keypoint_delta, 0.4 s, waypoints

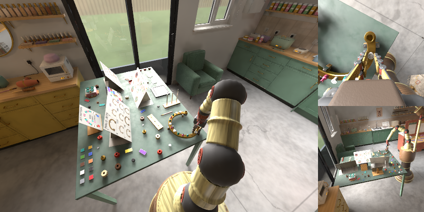R 322 883 546, 0 100 0, 78 0 -63, 21. Base. Camera 951, 0 72 70, 100 0 0

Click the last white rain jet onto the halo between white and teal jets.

R500499501492499506508500493 B500500500
